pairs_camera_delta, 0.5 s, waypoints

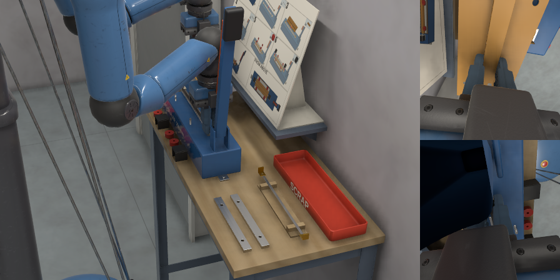R 2 -32 1715, 0 84 53, -95 17 -28, 13. L -28 -234 1926, 0 85 53, -95 17 -28, 20. Base. Camera 974, 0 -85 -53

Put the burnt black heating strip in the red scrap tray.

R: position x=-1 y=-26 z=-17 rotation rx=-0.2 ry=+0.1 rz=-0.1 grip=-13 | L: rotation rx=+0.0 ry=+0.0 rz=-0.1 grip=-10 | base forward=+0 left=+0 turn_left=+0.0
